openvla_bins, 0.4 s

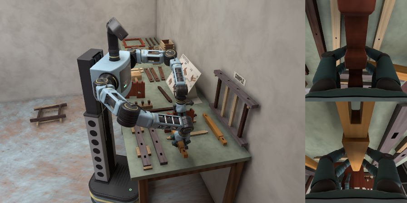R 156 236 1367, -6 55 83, -99 10 -13, 23, tips 19 -20 130, 19 19 130, -19 19 130, -19 -20 131. L 176 120 1554, 0 85 53, 29 51 -81, 11, tips 19 13 129, 19 -14 130, -19 -14 130, -19 13 130. Base. Camera 1010, 0 -85 -53

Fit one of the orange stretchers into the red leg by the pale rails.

140 137 142 143 114 124 19 128 128 128 128 128 128 128 128 128 128 128 128 128 128 128 128 128 128 0 128 128 128 128 128 128 128 128 128 128 128 128 128 128 128
